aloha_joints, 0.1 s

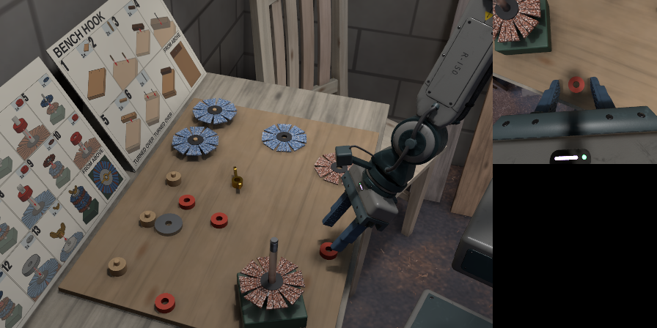R joints -39 21 14 137 -126 11 -49, 354 336 69, 37 33 -87, 68 -74 1, 48. Torso joints 528. Base. Camera 118 955 767, 43 -63 -65, -82 -57 1
[-0.677, 0.365, 0.239, 2.390, -2.194, 0.196, -0.848, 0.44, 0.528, 0.000, 0.000, 0.000]

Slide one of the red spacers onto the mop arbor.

[-0.601, 0.442, 0.323, 2.380, -2.289, 0.267, -0.775, 0.44, 0.528, 0.000, 0.000, 0.000]
